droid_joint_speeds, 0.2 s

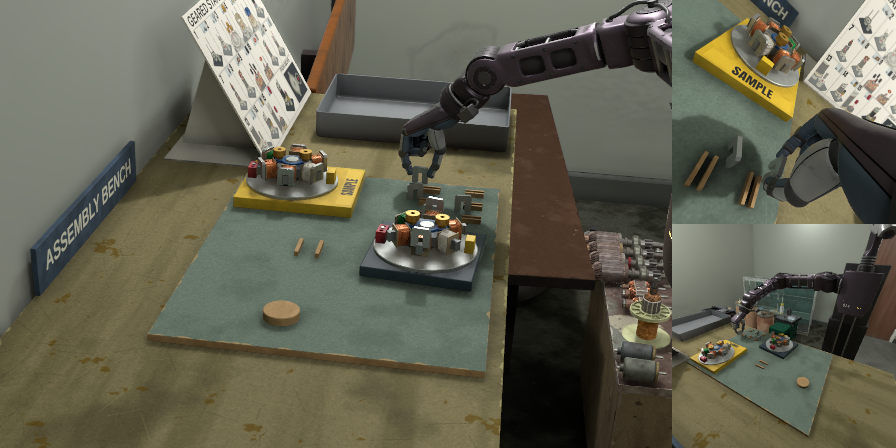R joints 72 84 -93 77 90 -33 4, 466 -528 43, -1 0 -100, 99 -16 -1, 11, tips 13 22 104, 14 55 105, 5 37 58, -9 34 52, -18 33 47. Torso joints 673. Base. Camera 245 1136 734, 19 -88 -43, -97 -22 3

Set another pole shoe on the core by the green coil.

[0.12, 0.14, 0.18, 0.40, 0.16, -0.28, -0.48, 1.00, 0.000, 0.000, 0.000, 0.000, 0.000, 0.000, 0.000, 0.000, -0.008, 0.000, 0.000, -0.005, -0.001, 0.000, -0.006, 0.000, 0.000, 0.000, 0.00]
